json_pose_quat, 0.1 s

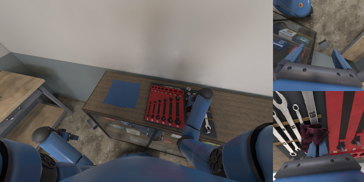R 475 -444 1040, 19 -6 -98, 28 96 0, 11. L 278 450 1003, 12 0 -99, 0 100 0, 94. Base. Camera 105 -3 1743, 60 -3 -80, -5 -100 0
{"right": {"position": [0.475, -0.444, 1.040], "rotation": [0.099, 0.142, 0.985, -0.014], "gripper": 0.011}, "left": {"position": [0.278, 0.450, 1.003], "rotation": [0.061, 0.002, 0.998, 0.000], "gripper": 0.094}, "base": [0.000, 0.000, 0.000]}

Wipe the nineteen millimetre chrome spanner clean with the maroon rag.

{"right": {"position": [0.448, -0.436, 1.035], "rotation": [0.099, 0.142, 0.985, -0.013], "gripper": 0.006}, "left": {"position": [0.278, 0.449, 1.003]}}
